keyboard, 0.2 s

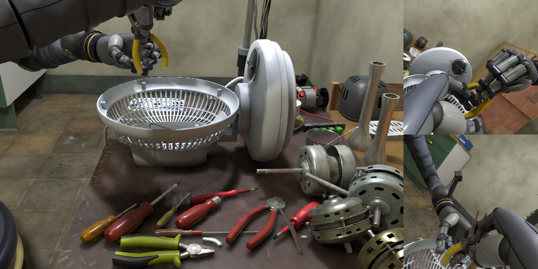R -98 160 691, -11 91 41, -34 -42 84, 0, tips 17 46 123, 24 52 125, 8 50 123, -10 43 56, -22 42 51. L -115 199 690, 27 8 -96, -96 12 -26, 18, tips 15 -30 125, 23 -64 126, 7 -63 126, -10 -40 67, -21 -39 60. Camera 396, 1 45 89, 100 -2 0

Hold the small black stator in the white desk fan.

L> x1
